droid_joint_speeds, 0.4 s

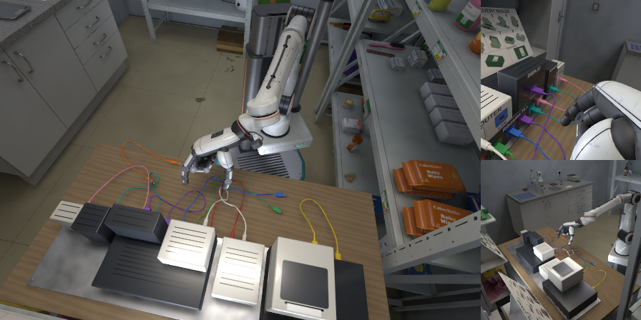R joints 34 -7 111 -63 55 92, 473 -418 135, 40 -23 -89, -31 -94 11, 72, tips 22 3 176, 24 130 178, 4 62 105, -14 57 94, -31 55 85. Torso joints 284. Base. Camera 854 -434 810, -54 18 -82, 24 97 5

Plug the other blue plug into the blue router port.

[0.11, -0.27, 0.30, 0.63, -0.62, -0.72, 0.67, 0.000, 0.035, -0.002, -0.003, -0.042, -0.014, 0.000, 0.000, 0.000, 0.000, 0.000, 0.000, 0.000, 0.000, 0.000, 0.000, 0.000, 0.000, 0.000]
